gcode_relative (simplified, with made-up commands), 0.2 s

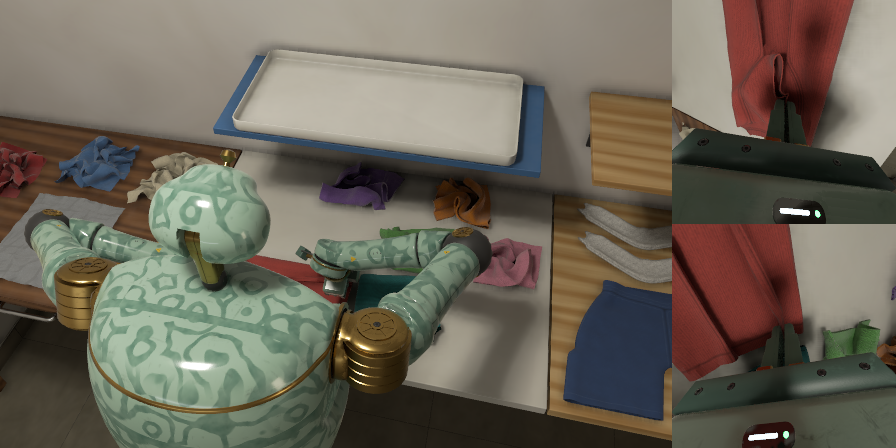R 449 -90 28, 41 -1 -91, 91 0 41, 4. L 373 183 38, 46 -7 -88, -87 14 -47, 3. Base. Camera -398 -333 1217, 64 19 -74, 24 -97 -4

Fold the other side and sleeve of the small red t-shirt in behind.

T1 G91 G1 X-1.5 Y0.1 Z0.8 A0.1 B0.4 C0.0 S6.5
T2 G91 G1 X-1.3 Y-0.3 Z0.8 A0.1 B0.4 C0.0 S0.0
